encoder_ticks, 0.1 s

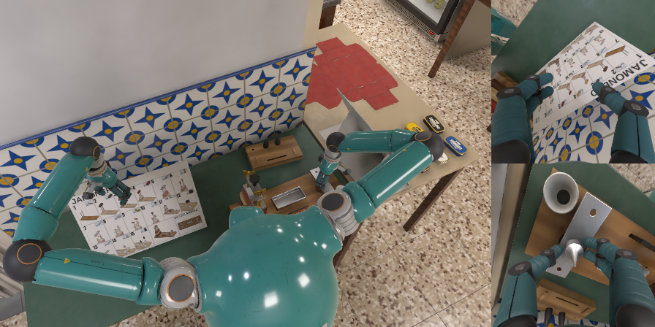R joints 76 105 -96 126 -91 58 94, 287 -416 93, -2 2 -100, -53 85 3, 31, tips 0 -24 145, 12 23 146, -12 24 147. L joints 137 89 -118 109 -62 86 84, 392 332 342, 0 0 -100, 68 73 0, 59, tips 0 39 145, 12 -38 147, -12 -38 147. Torso joints 485. Base. Camera -306 183 1336, 53 -23 -82, -41 -91 -1
2909,3245,957,3483,1012,2703,3119,31,0,-24,145,12,23,146,-12,24,147,3608,3056,707,3284,1346,3023,3009,59,0,39,145,12,-38,147,-12,-38,147,485,0,0,2048

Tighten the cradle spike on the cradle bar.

2897,3236,977,3487,998,2721,2811,31,0,-24,146,12,23,147,-12,24,147,3608,3056,707,3284,1345,3023,3009,60,0,39,145,12,-38,147,-12,-39,147,485,0,0,2048
